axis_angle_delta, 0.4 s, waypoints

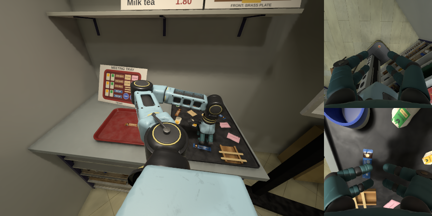R -106 -473 839, 1 0 -100, 0 -100 0, 18, tips 19 -17 109, 19 17 109, -19 17 109, -19 -17 109. L 265 288 1070, 0 0 -100, 71 -70 0, 40, tips 19 28 131, 19 -28 131, -19 -28 131, -19 28 131. Base. Head -83 37. Camera 61 -87 1316, 10 -79 -60, -99 -12 0

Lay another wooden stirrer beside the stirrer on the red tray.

right position: -10.6 6.8 -0.2; rotation: 0.27 0.96 -0.09 0.6; gripper: 1.7; thumb: 0.0 0.0 0.0; index: 0.0 -0.1 0.0; middle: 0.0 -0.1 0.0; ring: 0.0 0.0 0.0
left position: 0.0 0.0 0.0; rotation: 0.73 -0.68 0.07 0.1; gripper: 4.0; thumb: 0.0 0.0 0.0; index: 0.0 0.0 0.1; middle: 0.0 0.0 0.1; ring: 0.0 0.0 0.1
base: 0.0 0.0 0.0
